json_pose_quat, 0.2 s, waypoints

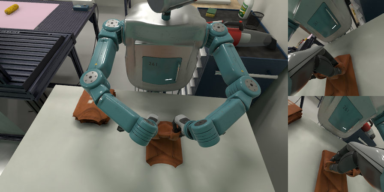R 478 -46 102, -1 -1 -100, -92 40 1, 3, tips 15 33 125, 25 49 125, 4 53 126. L 475 84 102, 0 0 -100, 90 44 0, 2, tips 12 -35 125, 17 -52 126, 3 -53 125. Base. Camera 820 -66 751, -64 -2 -77, -5 100 1
{"right": {"position": [0.478, -0.046, 0.102], "rotation": [0.006, 0.548, -0.837, 0.000], "gripper": 0.003, "thumb": [0.015, 0.033, 0.125], "index": [0.025, 0.049, 0.125], "middle": [0.004, 0.053, 0.126]}, "left": {"position": [0.475, 0.084, 0.102], "rotation": [0.001, -0.530, -0.848, 0.000], "gripper": 0.002, "thumb": [0.012, -0.035, 0.125], "index": [0.017, -0.052, 0.126], "middle": [0.003, -0.053, 0.125]}, "base": [0.000, 0.000, 0.000]}

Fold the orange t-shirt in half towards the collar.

{"right": {"position": [0.495, -0.046, 0.081], "rotation": [0.003, 0.548, -0.837, 0.001], "gripper": 0.000, "thumb": [0.017, 0.057, 0.117], "index": [0.020, 0.036, 0.119], "middle": [0.004, 0.044, 0.122]}, "left": {"position": [0.493, 0.085, 0.082], "rotation": [-0.002, -0.528, -0.850, -0.002], "gripper": 0.000, "thumb": [0.017, -0.059, 0.116], "index": [0.019, -0.035, 0.119], "middle": [0.004, -0.048, 0.122]}}
